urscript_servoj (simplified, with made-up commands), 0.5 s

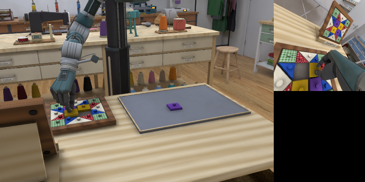R joints -24 24 45 92 18 -55 28, 257 -617 50, 3 0 -100, 46 -89 1, 1, tips 16 35 125, 17 57 126, 7 45 62, -10 43 56, -22 42 51. Torso joints 826. Base. Camera 1032 -1111 458, -62 70 -36, 76 66 -2
servoj([-0.4152, 0.4145, 0.7910, 1.5974, 0.3110, -0.9557, 0.4871])
rq_move(252)
set_thumb([0.016, 0.035, 0.125])
set_index([0.017, 0.057, 0.126])
set_middle([0.007, 0.045, 0.062])
set_ring([-0.010, 0.043, 0.056])
set_little([-0.022, 0.042, 0.051])
set_torso([0.826])
set_base([0.000, 0.000, 0.0000])

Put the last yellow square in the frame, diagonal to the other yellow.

servoj([-0.3995, 0.4218, 0.7820, 1.5472, 0.3124, -0.9215, 0.4766])
rq_move(255)
set_thumb([0.020, 0.051, 0.119])
set_index([0.019, 0.042, 0.120])
set_ring([-0.011, 0.042, 0.056])
set_base([0.000, 0.000, 0.0002])
